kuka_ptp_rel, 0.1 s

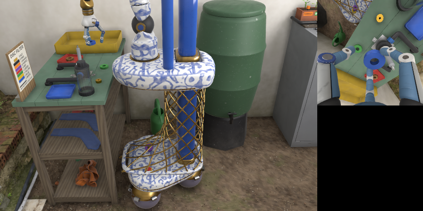R joints 8 6 -16 130 2 45 -33, 354 -131 1008, 0 0 -100, 99 13 0, 63, tips 0 -47 147, 31 16 146, -32 18 146. Torso joints 569. Base. Camera -33 1415 1528, 2 -85 -53, -100 0 -3

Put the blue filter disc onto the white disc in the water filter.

PTP_REL {A1 -0.77, A2 1.63, A3 0.33, A4 -4.04, A5 0.19, A6 2.29, A7 3.27}
GRIP(48.3)
